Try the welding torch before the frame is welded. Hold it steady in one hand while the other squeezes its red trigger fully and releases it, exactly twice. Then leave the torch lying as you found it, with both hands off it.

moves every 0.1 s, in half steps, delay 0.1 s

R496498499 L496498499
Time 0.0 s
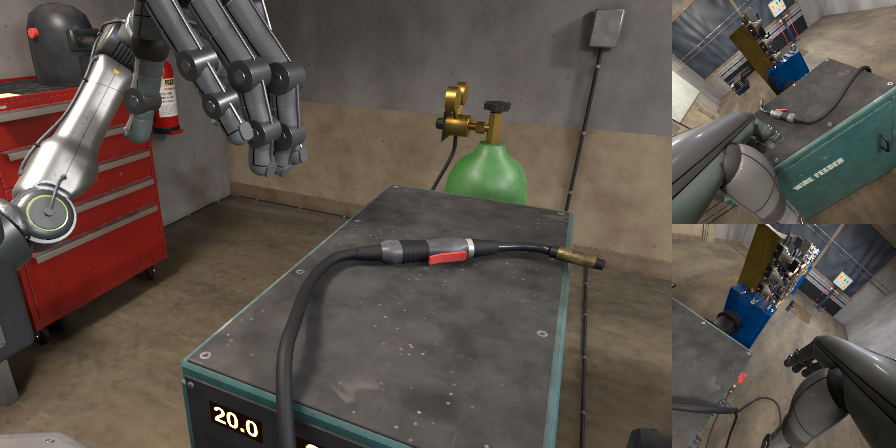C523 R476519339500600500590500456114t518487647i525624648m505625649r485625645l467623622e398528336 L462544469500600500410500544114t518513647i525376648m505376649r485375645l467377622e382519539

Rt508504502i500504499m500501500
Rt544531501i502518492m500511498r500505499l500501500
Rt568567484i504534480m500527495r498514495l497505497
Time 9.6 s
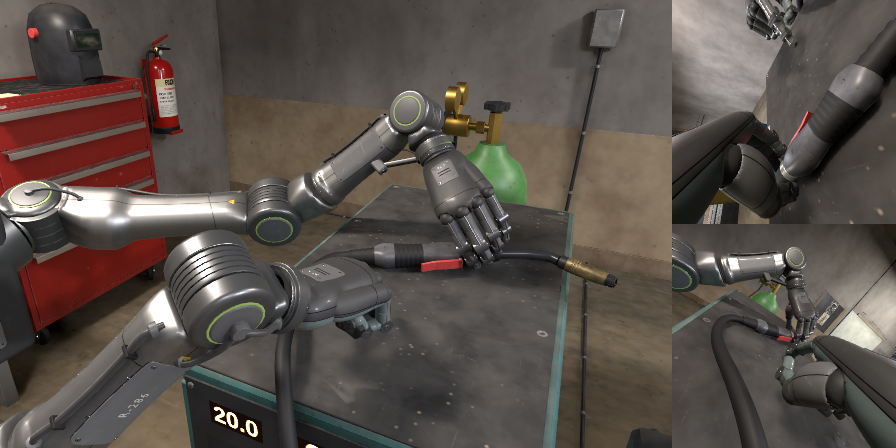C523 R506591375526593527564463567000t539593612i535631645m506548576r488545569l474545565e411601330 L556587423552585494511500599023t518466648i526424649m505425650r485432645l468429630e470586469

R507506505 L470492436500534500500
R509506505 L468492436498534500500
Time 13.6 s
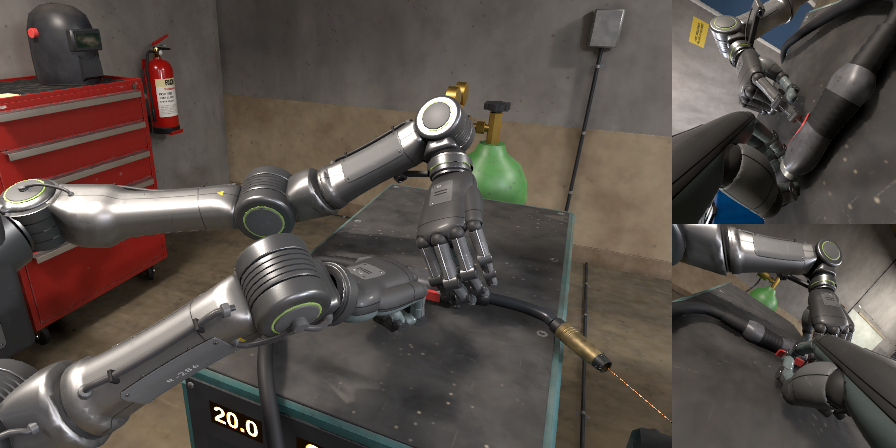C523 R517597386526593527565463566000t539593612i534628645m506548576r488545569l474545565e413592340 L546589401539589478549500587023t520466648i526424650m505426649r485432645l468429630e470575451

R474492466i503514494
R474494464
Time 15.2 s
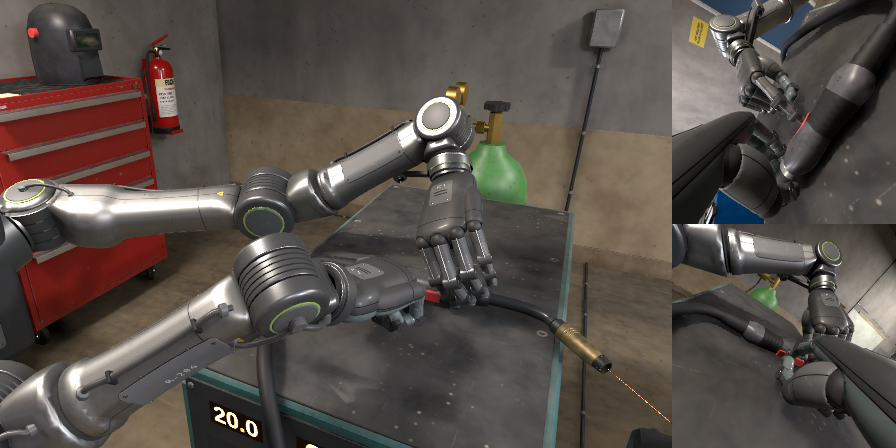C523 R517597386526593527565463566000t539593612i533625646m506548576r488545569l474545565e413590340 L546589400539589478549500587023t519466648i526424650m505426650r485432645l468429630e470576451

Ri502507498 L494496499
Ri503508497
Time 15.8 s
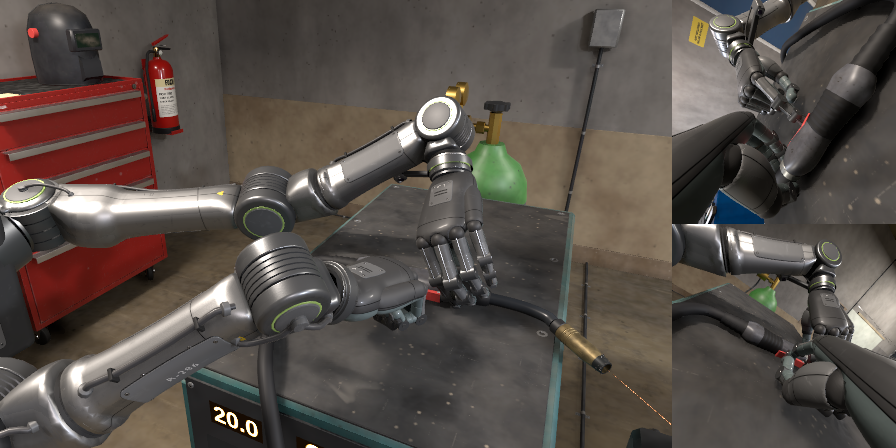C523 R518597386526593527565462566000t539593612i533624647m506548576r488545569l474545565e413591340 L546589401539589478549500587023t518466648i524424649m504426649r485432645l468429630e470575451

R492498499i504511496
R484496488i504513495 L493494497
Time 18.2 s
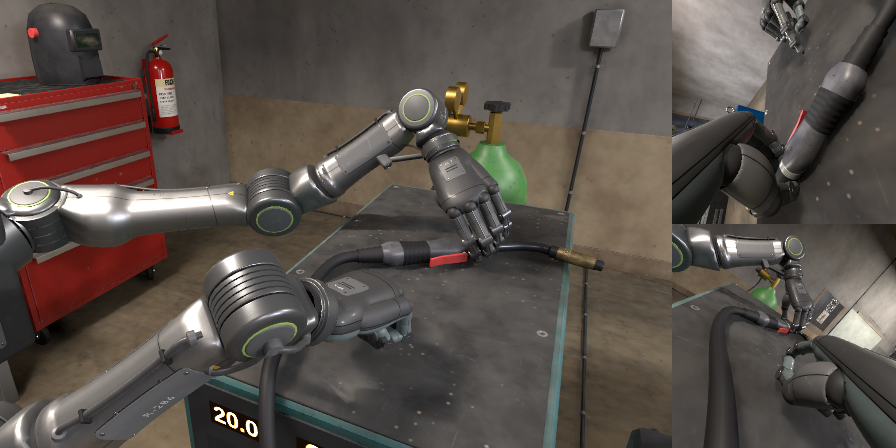C523 R512597378526593527565463566000t539593612i534631644m506548576r488545569l474545565e412599334 L560589436545589501498500600023t519465648i524423649m504426649r485432645l468429630e470583473

hold
Lt494470489i500524491
hold
R496496501
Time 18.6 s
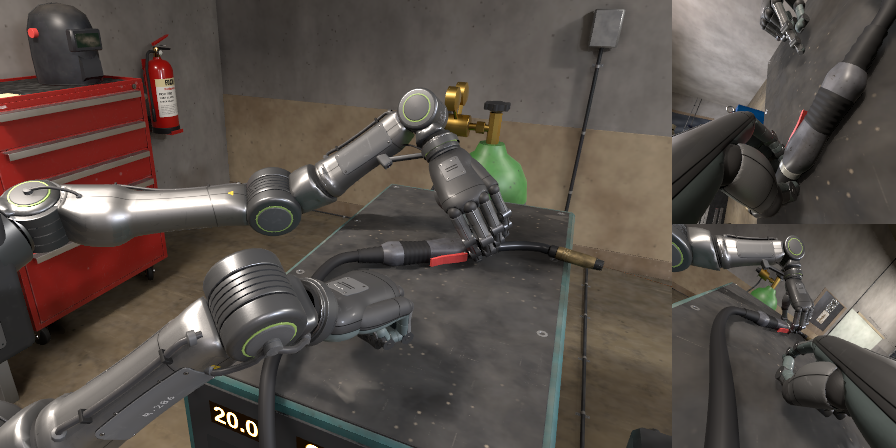C523 R512597378526593527565463566000t539593612i534631644m506548576r488545569l474545565e412599334 L560589436546589501497500600023t519465648i524423649m504426649r485432645l468429630e470583473

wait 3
R475486486 L496498501500500500500t495481495i501515496m501508497
R457474472 Lt499497499i500503499m500501499
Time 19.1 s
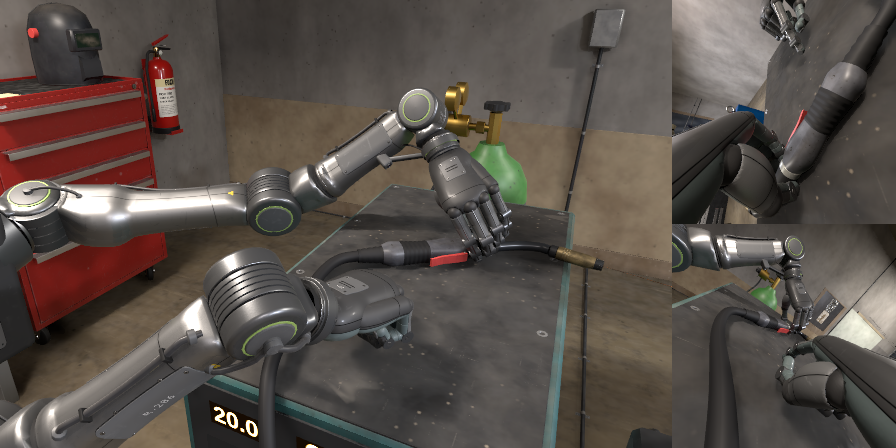C523 R511596377526593527565463566000t539593612i534631644m506548576r488545569l474545565e412599333 L560589436546589501497500600023t519465648i524423649m504426649r485432645l468429630e470583473

R443462462 L496496501t500501500i499500500m500499500r500499500l500499500
R441454463 L496492501i499500500
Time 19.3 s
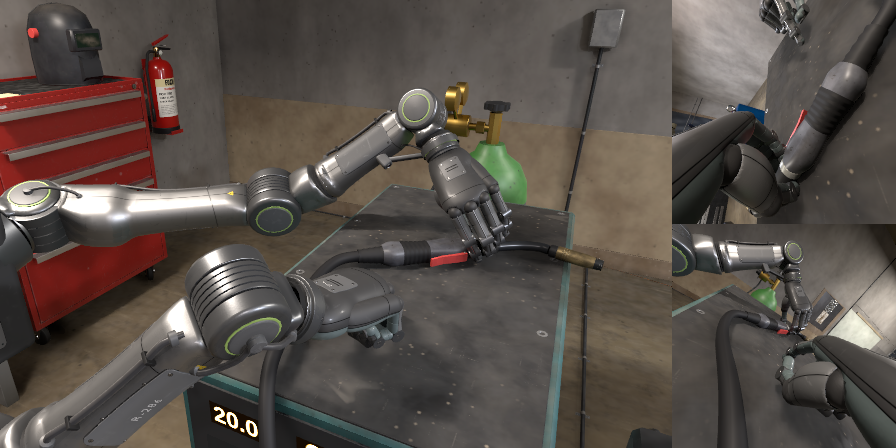C523 R507593374527593527565462566000t539593612i534631644m506548576r488545569l474545565e411603330 L560589436546589501497500600026t520467648i524422650m504425650r485432645l468429630e470583473

R442448465 L496482499i500500499r500498500l500498500
R444442464 L494468499500502500500t499500500i500500499m500499500r500498500l500498500
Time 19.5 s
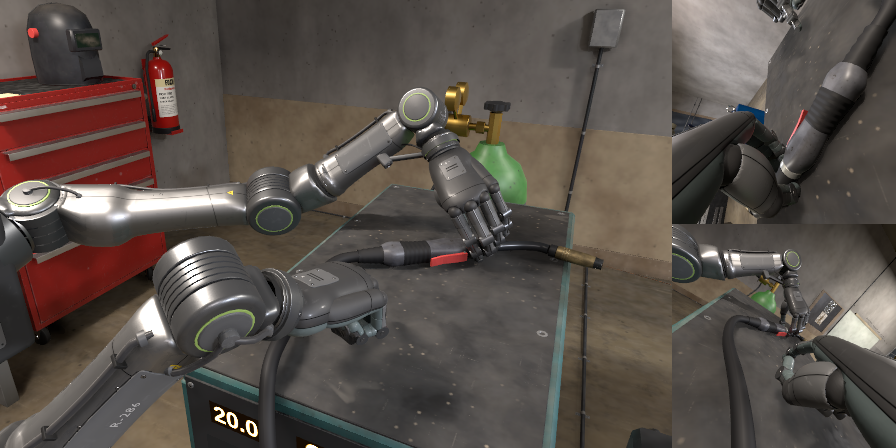C523 R502589371527592527565462566000t539593612i534631644m506548576r488545569l474545565e410604327 L561588436545589501497500600027t520467648i523420650m504424650r485431645l468428630e470582473

R446438466 L491450497t500503499i500497499m500496499r500496500l500496500
R451438469 L488434498t499507500i501493500m500491500r500490500l500491500
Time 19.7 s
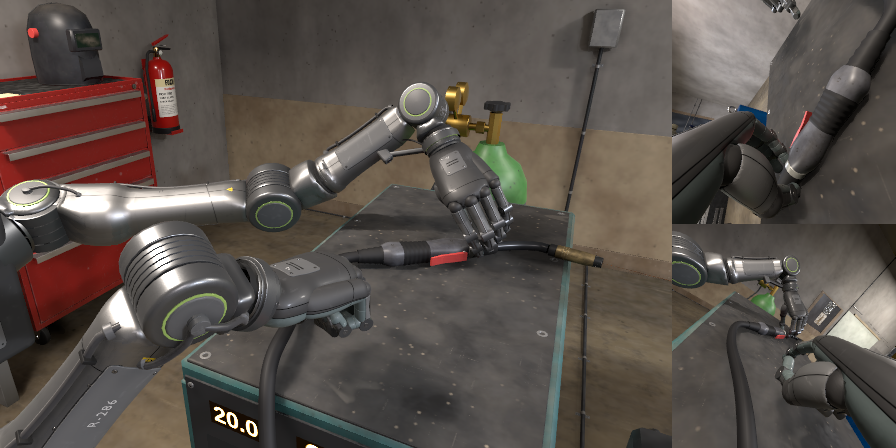C523 R497584368527593527565462566000t539593612i534631644m506548576r488545569l474545565e410603324 L560584436545589501498500600028t519468648i523420649m504423649r485429645l468426630e470578472

R457444474 L481420497t499509500i501491500m500489500r500490500l500485500
R466454479 L475410496t499510500i501490500m500489500r500485500l500483500
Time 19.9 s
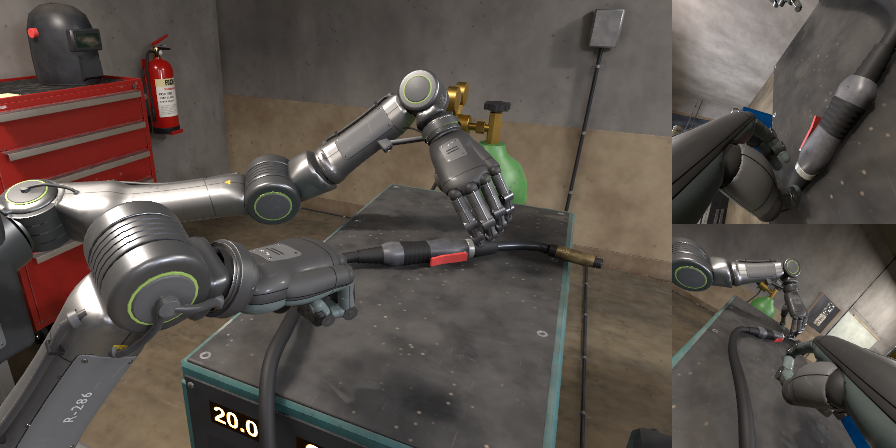C523 R493579366527593527565462566000t539593612i534631644m506548576r488545569l474545565e410601322 L559578436545589501498500600041t519473648i524414649m504416649r485421645l468417630e469573470

R477468485 L469410495t499510500i501490500m500490500r500484500l500486500
L465414494t500508500i500492500m501492500r500487500l500490500
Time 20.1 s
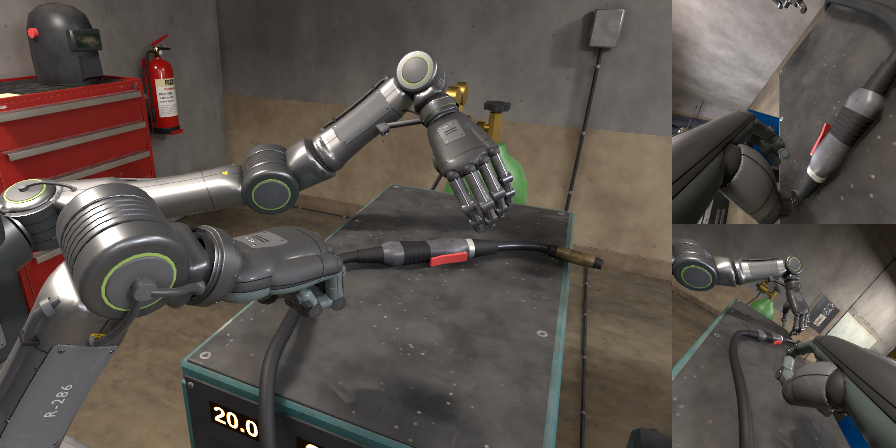C523 R491576364527593527565462566000t539593612i534631644m506548576r488545569l474545565e410599320 L557570436545589501498500600054t518480648i525408649m504409649r485411645l468406630e469568469

L465428494i500497500r500492500
L469442495r500497500
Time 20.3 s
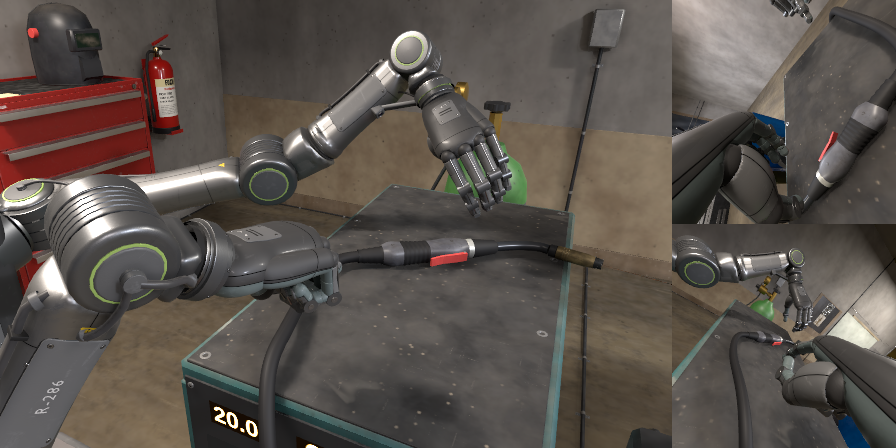C523 R491575364526593527565462566000t539593612i534631644m506548576r488545569l474545565e410599320 L555565435545589501498500600061t518483648i525404649m505406649r485405645l468402630e468566469

L477464496m500499500
hold
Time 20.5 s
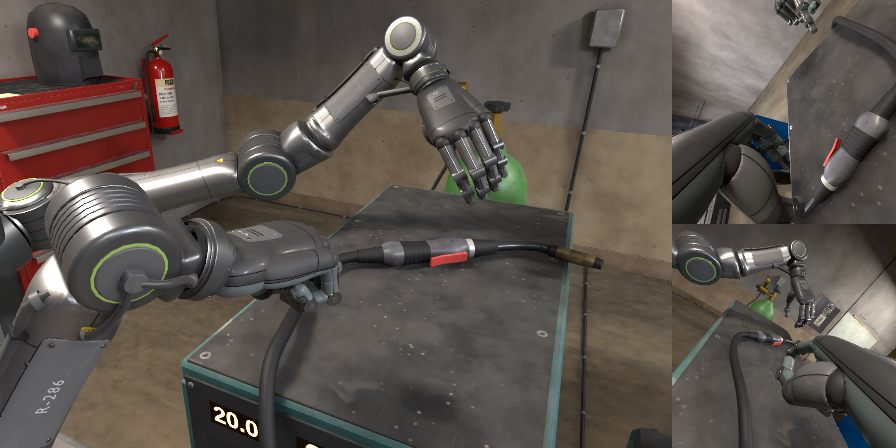C523 R491575364526593527565463566000t539593612i534631644m506548576r488545569l474545565e410599320 L552560435545589501498500600062t518484648i525404649m505405649r485404645l468401630e468563468

hold
hold
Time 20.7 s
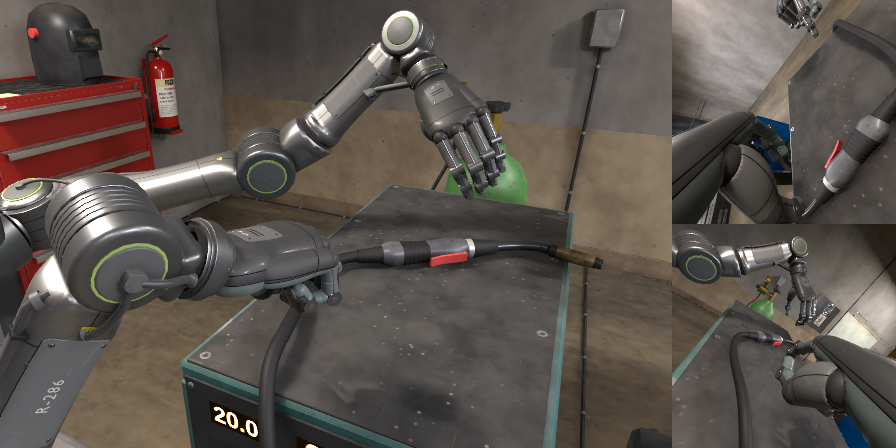C523 R491575364526593527565463566000t539593612i534631644m506548576r488545569l474545565e410599320 L552559435545589501498500600062t518484648i525404649m505404649r485404645l468401630e468562468

hold
hold
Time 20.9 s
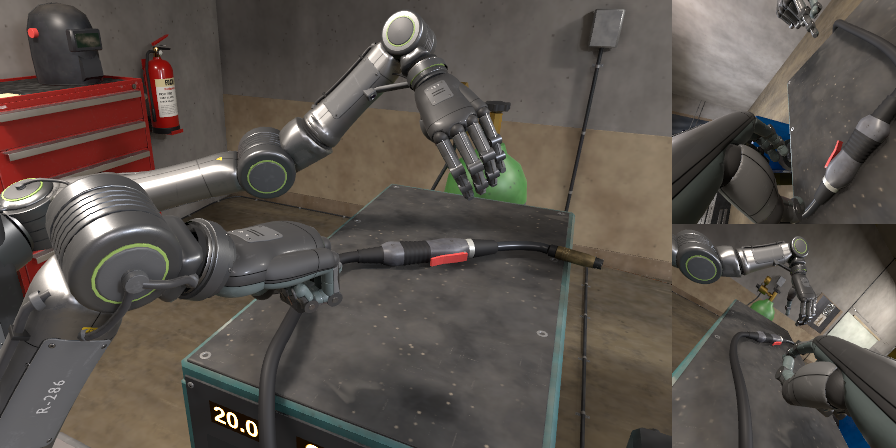C523 R491575364526593527565463566000t539593612i534631644m506548576r488545569l474545565e410599320 L552559435545589501498500600062t518484648i525404649m505404649r485404645l468401630e468562468

hold
hold
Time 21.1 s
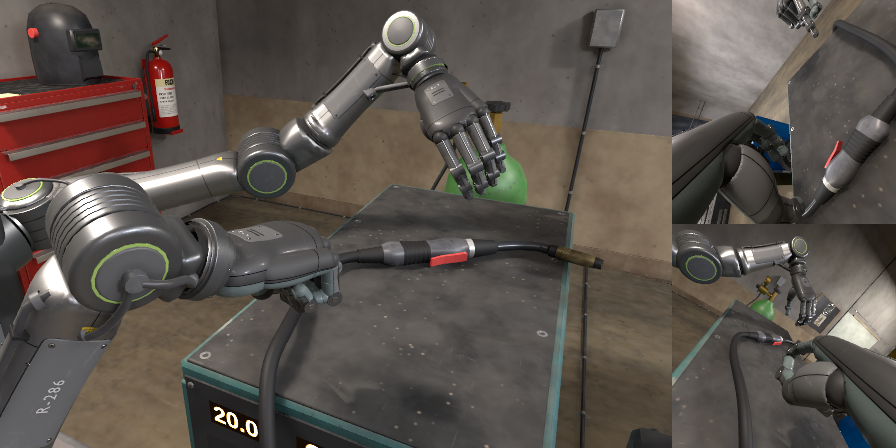C523 R491575364526593527565463566000t539593612i534631644m506548576r488545569l474545565e410599320 L552559435545589501498500600062t518484648i525404649m505404649r485404645l468401630e468562468

hold
hold
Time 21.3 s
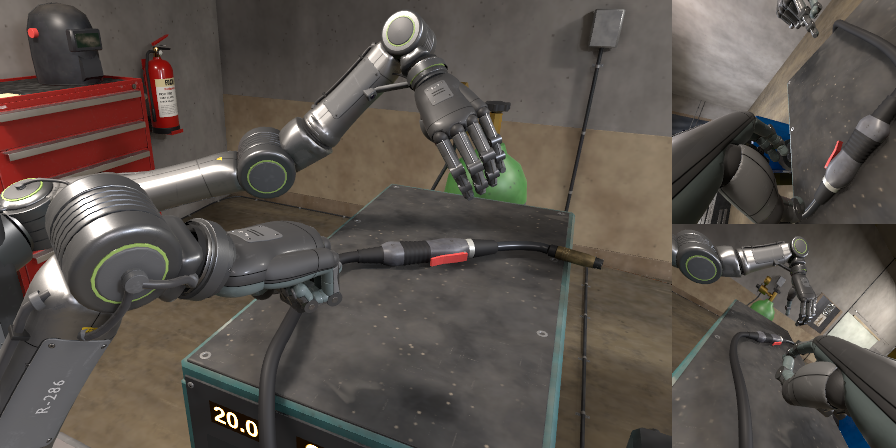C523 R491575364526593527565463566000t539593612i534631644m506548576r488545569l474545565e410599320 L552559435545589501498500600062t518484648i525404649m505404649r485404645l468401630e468562468

done
